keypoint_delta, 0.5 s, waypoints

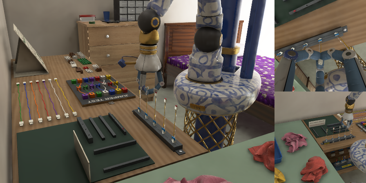R 39 321 819, 0 100 0, 41 0 91, 0, tips 0 -6 132, 5 4 132, -6 3 131. Camera 430, 0 36 93, 100 -1 0

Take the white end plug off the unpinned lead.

R472502508526498491526498491t500511492i486491488m515492488
